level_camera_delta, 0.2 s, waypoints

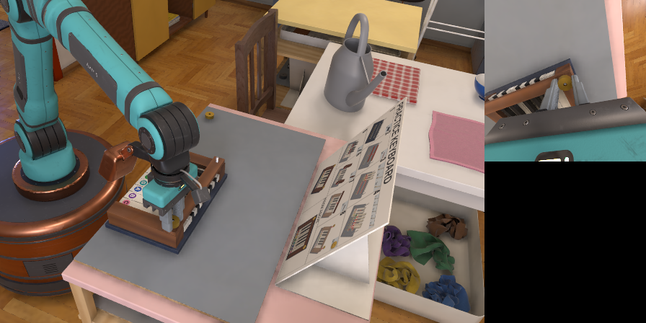R -93 642 567, 0 100 0, -51 0 -86, 25. Camera 731, 5 64 76, 100 -8 0

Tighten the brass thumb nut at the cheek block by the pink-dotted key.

R501499500500508500475
